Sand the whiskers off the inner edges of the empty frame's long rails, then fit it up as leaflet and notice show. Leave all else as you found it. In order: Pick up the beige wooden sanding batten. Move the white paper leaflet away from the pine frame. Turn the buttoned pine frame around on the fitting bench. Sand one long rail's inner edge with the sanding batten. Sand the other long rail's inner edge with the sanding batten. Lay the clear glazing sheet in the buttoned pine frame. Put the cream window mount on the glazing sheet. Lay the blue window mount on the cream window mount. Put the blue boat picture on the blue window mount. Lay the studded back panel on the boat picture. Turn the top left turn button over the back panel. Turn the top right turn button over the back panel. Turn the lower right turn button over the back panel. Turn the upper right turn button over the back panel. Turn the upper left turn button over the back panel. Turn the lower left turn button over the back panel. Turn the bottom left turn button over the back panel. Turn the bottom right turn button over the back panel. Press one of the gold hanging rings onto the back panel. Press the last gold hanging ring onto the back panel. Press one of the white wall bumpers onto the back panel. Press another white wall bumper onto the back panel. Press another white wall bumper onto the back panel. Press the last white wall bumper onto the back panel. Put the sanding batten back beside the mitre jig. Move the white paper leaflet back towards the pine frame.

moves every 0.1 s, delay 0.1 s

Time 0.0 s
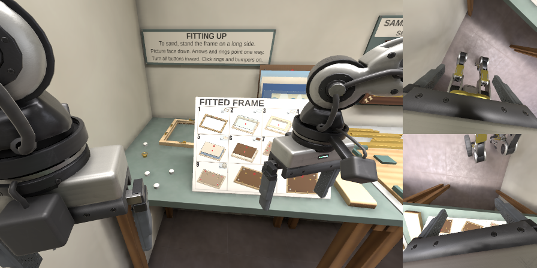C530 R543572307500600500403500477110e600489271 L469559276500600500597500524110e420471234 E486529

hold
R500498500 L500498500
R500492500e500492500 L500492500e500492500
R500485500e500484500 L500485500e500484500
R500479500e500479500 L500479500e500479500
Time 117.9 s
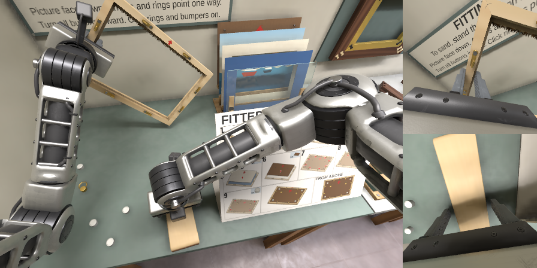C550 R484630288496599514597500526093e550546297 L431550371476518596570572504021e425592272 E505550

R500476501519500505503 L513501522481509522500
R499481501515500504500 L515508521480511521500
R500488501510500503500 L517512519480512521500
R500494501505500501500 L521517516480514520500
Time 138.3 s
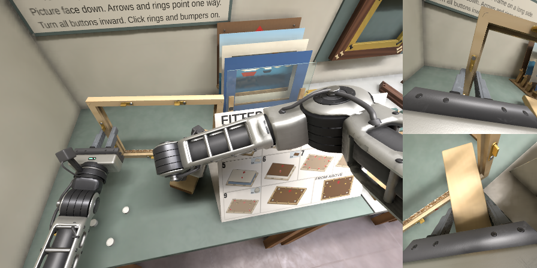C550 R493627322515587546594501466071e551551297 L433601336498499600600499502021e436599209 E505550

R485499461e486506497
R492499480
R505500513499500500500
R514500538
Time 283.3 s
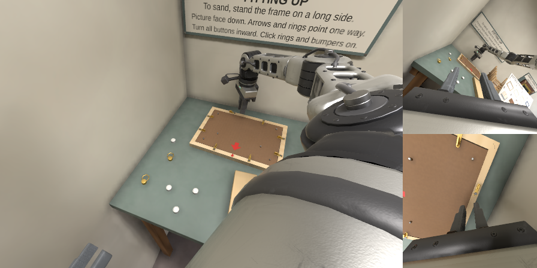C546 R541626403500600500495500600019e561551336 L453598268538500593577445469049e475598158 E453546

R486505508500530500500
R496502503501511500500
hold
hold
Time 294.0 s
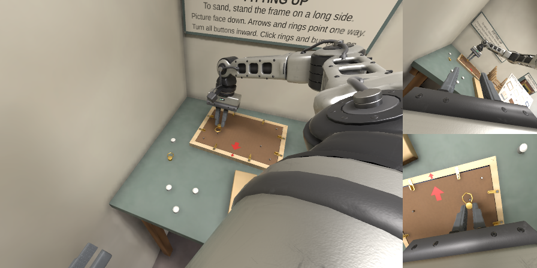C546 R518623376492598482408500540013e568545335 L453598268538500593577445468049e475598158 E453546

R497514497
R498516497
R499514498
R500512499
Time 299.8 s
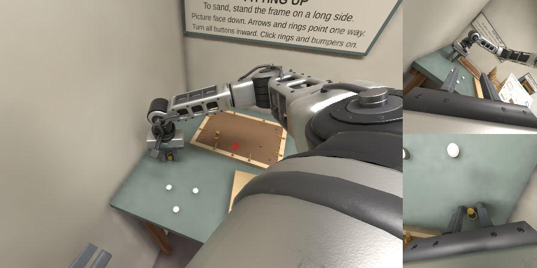C546 R472635344500600500400500493031e541558339 L453598268538500593577445468049e475598158 E453546

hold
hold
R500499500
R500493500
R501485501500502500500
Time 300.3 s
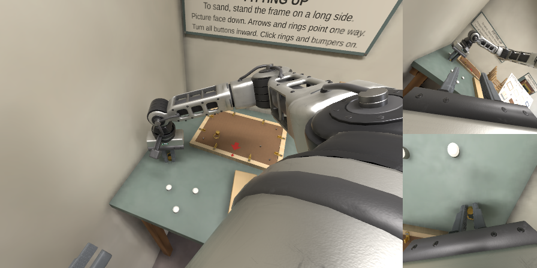C546 R472635344500600500400500493015e541558339 L453598268538500593577445468049e475598158 E453546

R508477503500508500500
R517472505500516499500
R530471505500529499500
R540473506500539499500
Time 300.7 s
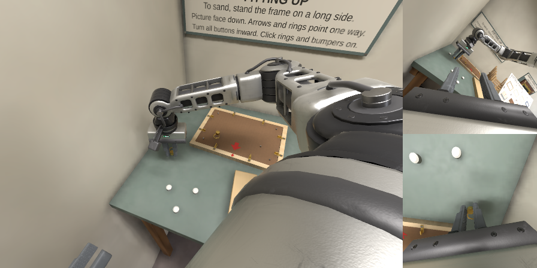C546 R476626345500600501400500505016e546554339 L453598268538500593577445468049e475598158 E453546

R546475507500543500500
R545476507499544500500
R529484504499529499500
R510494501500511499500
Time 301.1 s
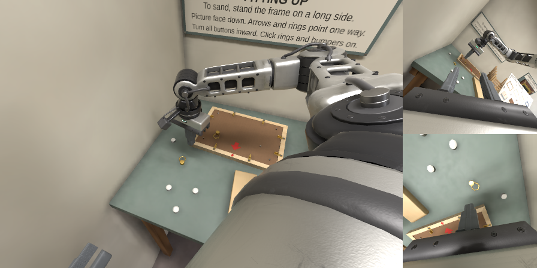C546 R494615347501600500421500562000e564546337 L453598268538500593577445468049e475598158 E453546

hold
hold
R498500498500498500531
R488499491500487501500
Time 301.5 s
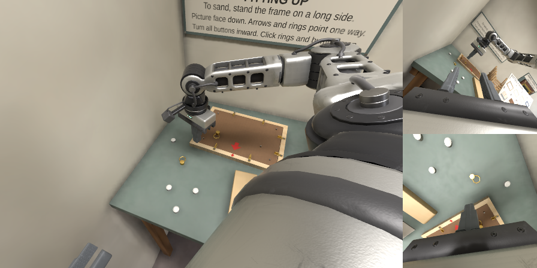C546 R497613348501600500428501569000e566544336 L453598268538500593577445468049e475598158 E453546

R475501484500474501526
R463518486500463500500
R460535490500459500500
R478535490499462500500
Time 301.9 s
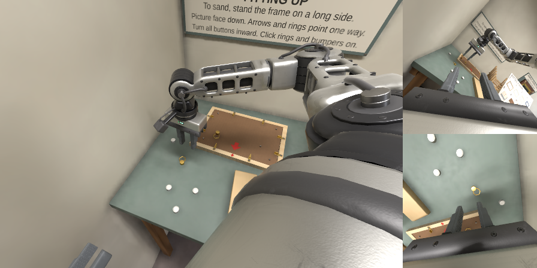C546 R485618342501600500406501533032e553551339 L453598268538500593577445469049e475598158 E453546

R501524490500469501500
R508512493500482501500
hold
R500500500500499500500
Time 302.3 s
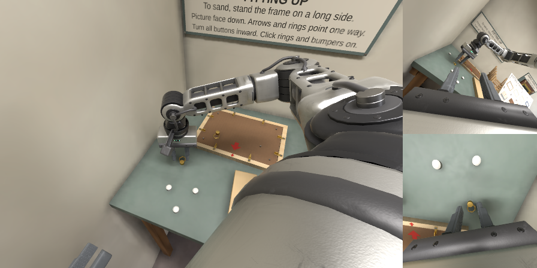C546 R483627339500600500400500497032e553553338 L453598268538500593577445468049e475598158 E453546

hold
R501501500
R500503500
R500507500
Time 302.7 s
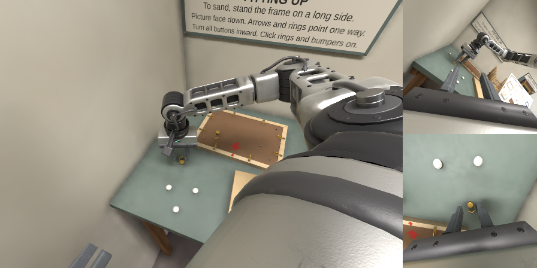C546 R483627339500600500400500496032e553554338 L453598268538500593577445468049e475598158 E453546

R500513500
R501517500
R501515500
R500511500
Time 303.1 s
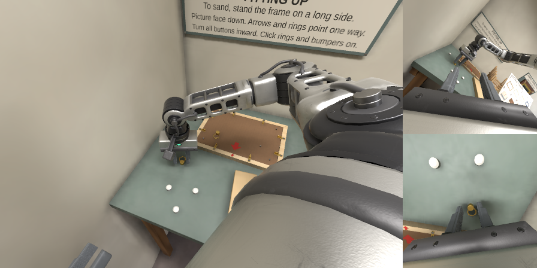C546 R483632339500600500400500497032e552555338 L453598268538500593577445468049e475598158 E453546

R500506500
R500502500500500500468
hold
hold
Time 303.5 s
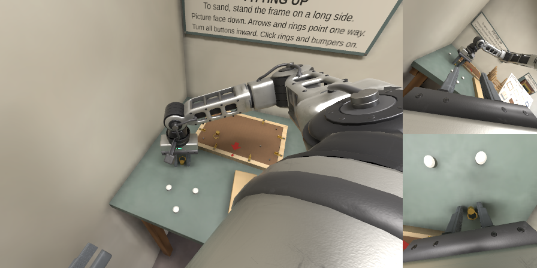C546 R484635339500600500400500496015e552557337 L453598268538500593577445468049e475598158 E453546

hold
R499498500
R499493500
R501486500500501500500
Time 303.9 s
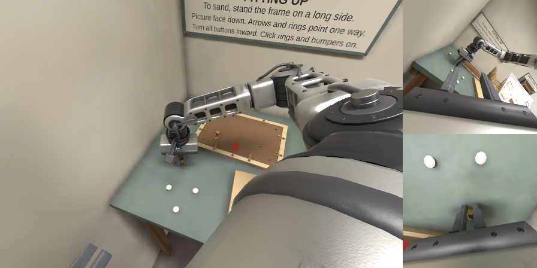C546 R483634339500600500400500496015e552556338 L453598268538500593577445468049e475598158 E453546

R508478501500508500500
R516474503500516500500
R529475506500528499500
R539478507499538499500
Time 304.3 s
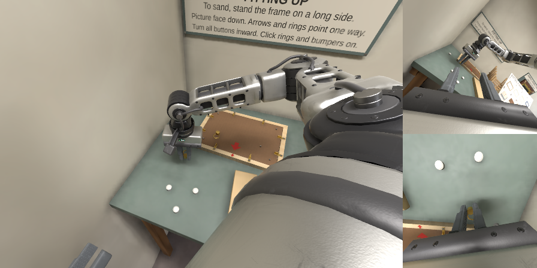C546 R490624340500600500402500521015e560550337 L453598268538500593577445468049e475598158 E453546

R544480508499543499500
R544481508500544499500
R541482507500544499500
R539484506499544499500
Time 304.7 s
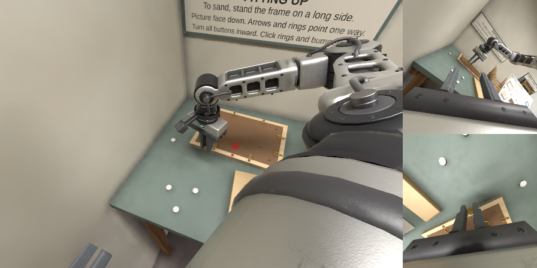C546 R507616343501600499429501570015e573542333 L453598268538500593577445468049e475598158 E453546

R534487505499544499500
R529491503500544500500
R525494502500544500500
R523495501500544500500
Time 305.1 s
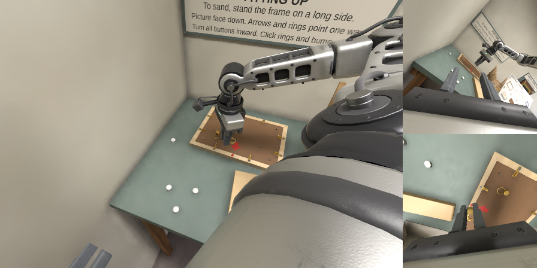C546 R521611345501600498487502599015e584532326 L453598268538500593577445468049e475598158 E453546

R522495501500544500500
R522496500500544499500e514489486
R522499502500544499500
R523501505501544500500
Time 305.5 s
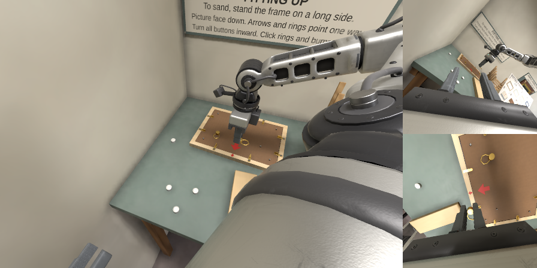C546 R530610345500600498550502587015e590526320 L453598268538500593577445468049e475598158 E453546

R525507507500544500500
R526512510500544500500
R527516514500544499500
R528518516501543499500
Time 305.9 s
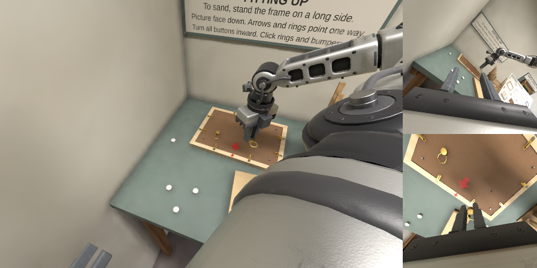C546 R543614350499600499595501530015e594522315 L453598268538500593577445468049e475598158 E453546

R529520516501543499500
R528519515500542499500
R522515513500534500500
R515511509501524500500
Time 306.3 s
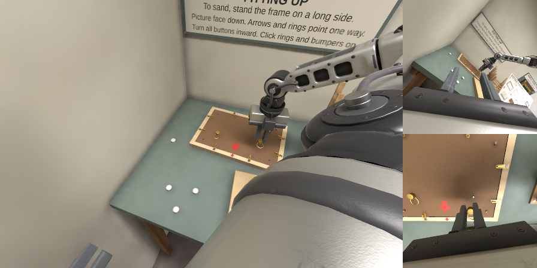C546 R553621355500600499597500476015e593522315 L453598268538500593577445468049e475598158 E453546

R508506504501513499500
hold
R500500500500500500500
R499500500
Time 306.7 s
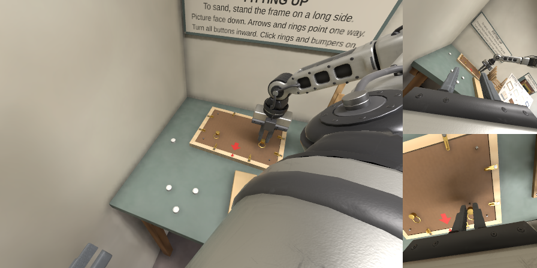C546 R556624357500600500592500460015e593522316 L453598268538500593577445468049e475598158 E453546

hold
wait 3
R499500500
hold
hold
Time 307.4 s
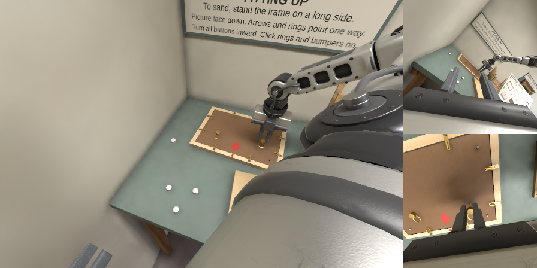C546 R556624357500600500592500461015e593522316 L453598268538500593577445468049e475598158 E453546

hold
R500505500
R500510501
R501514501
R501515501
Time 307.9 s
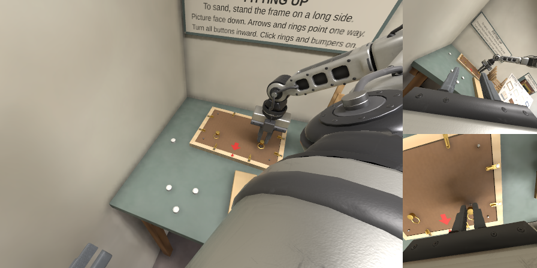C546 R556626358500600500592500461015e592524318 L453598268538500593577445468049e475598158 E453546

R500513500
R500511500
R500512500
R500514500
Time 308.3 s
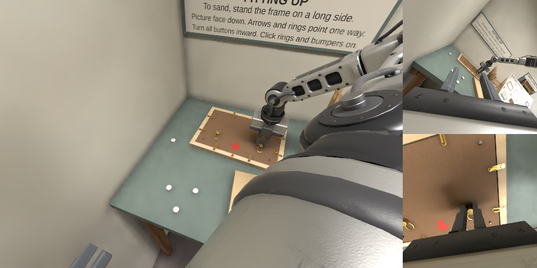C546 R556631358500600500592500460015e591526320 L453598268538500593577445468049e475598159 E453546

R500517500
R500517499
R500515499
hold
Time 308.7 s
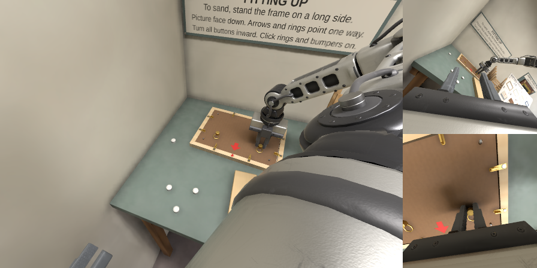C546 R556633359500600501592500460015e590527321 L454599268538500593577445468049e476598159 E453546

R500512499
R500509499
R500503499
R500496499
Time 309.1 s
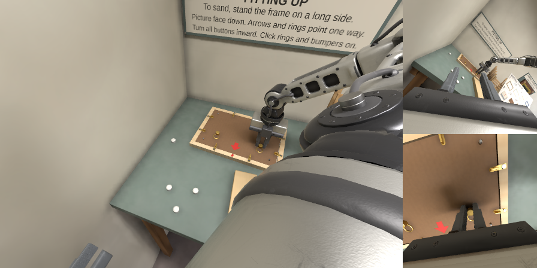C546 R556632358500600500592500460015e590526320 L453598268538500593577445468049e475598159 E453546

R500493499e504497495
R500490500e505497494
R499492500
hold
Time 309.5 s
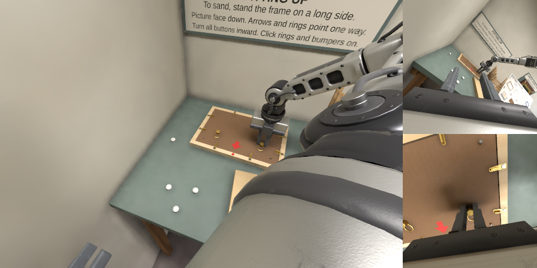C546 R556629357501600500592499461015e591525318 L453597267538500593577445469049e475598158 E453546

hold
R500500500
R500501500
R500502500
R499502500
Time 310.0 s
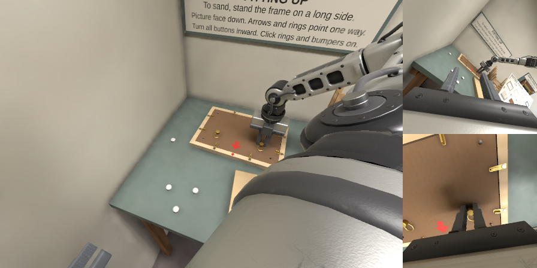C546 R556630357500600500592500461015e591525318 L453598267538500593577445468049e475598158 E453546

R499501500
R500500500499501500511
R500499500
R500499500500500500500
